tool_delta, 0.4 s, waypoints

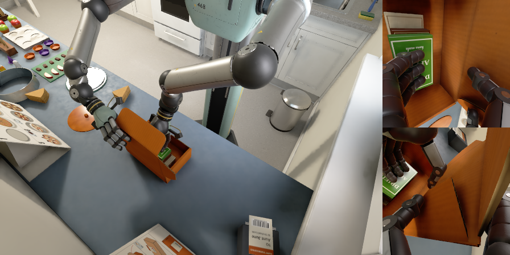R -213 640 399, 70 44 -56, -11 -71 -70, 68, tips 0 -45 145, 23 41 147, 0 41 147, -23 40 147. L -136 721 408, -36 82 -44, -51 -57 -64, 66, tips 0 43 145, 23 -41 146, 0 -41 146, -23 -41 146. Base. Camera 1672, 2 81 58, 100 -3 0

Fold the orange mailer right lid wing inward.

R499506504500500489498t500503500i500499500r500500500 L501492507500500500516t500503500i500484500m500488501r500488500 B500500500
